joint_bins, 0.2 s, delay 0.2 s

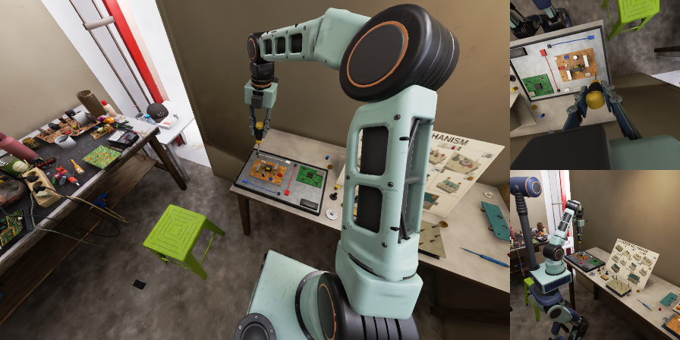R joints -17 39 31 75 -18 73 -135, 485 342 1014, -3 0 -100, -6 100 1, 31. Torso joints 335. Base. Camera -11 162 1462, 56 22 -80, 37 -93 0

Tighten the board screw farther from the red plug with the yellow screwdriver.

128 129 127 130 128 125 128 42 128 128 128 128
